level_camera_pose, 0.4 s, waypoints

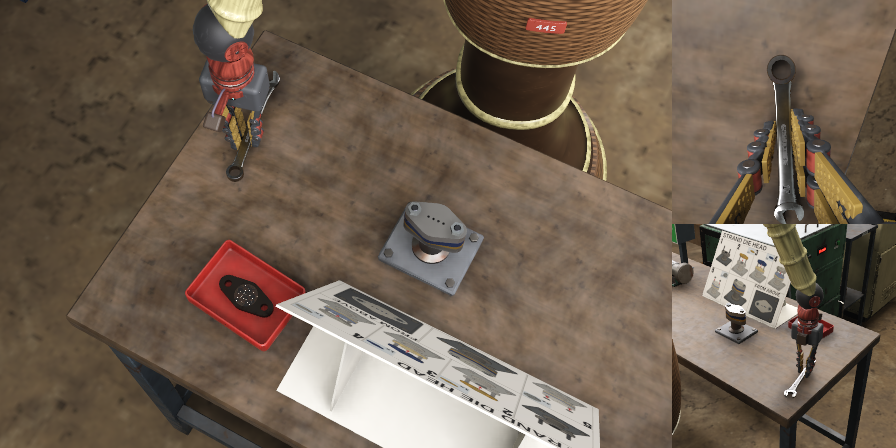R -176 1335 775, 0 100 0, -96 0 27, 17. Camera 1356, -2 91 42, 100 2 0
R456834444500600500404500527017

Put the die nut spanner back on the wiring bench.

R456834444500600500403500526045
